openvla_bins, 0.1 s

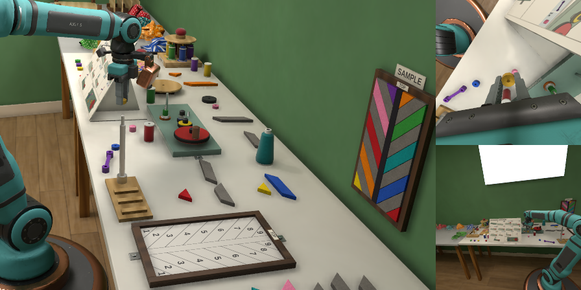R -298 -143 1680, -9 91 41, 29 -37 89, 25. Base. Camera 690, 8 -91 -41

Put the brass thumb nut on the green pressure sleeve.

134 126 129 130 103 116 3 128 128 128
